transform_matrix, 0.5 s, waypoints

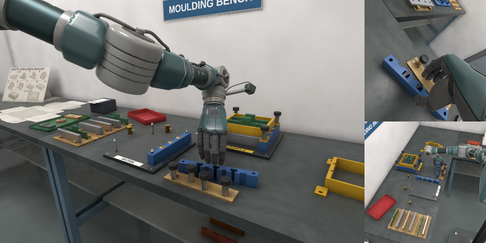R 461 -493 72, 0 0 -100, -91 -41 0, 41, tips 15 19 124, 21 75 126, 4 76 125, -13 77 122, -28 78 109. Base. Camera -46 -713 347, 79 53 -30, 54 -84 -3
matrix: 0.410 -0.912 0.005 0.461 -0.912 -0.410 -0.005 -0.493 0.007 -0.002 -1.000 0.072; gripper: 0.041; thumb: 0.015 0.019 0.124; index: 0.021 0.075 0.126; middle: 0.004 0.076 0.125; ring: -0.013 0.077 0.122; little: -0.028 0.078 0.109
base: 0.000 0.000 0.000

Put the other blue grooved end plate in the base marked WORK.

matrix: 0.409 -0.912 0.005 0.460 -0.912 -0.409 -0.006 -0.494 0.007 -0.002 -1.000 0.058; gripper: 0.043; thumb: 0.015 0.017 0.124; index: 0.021 0.076 0.126
base: 0.000 0.000 0.001
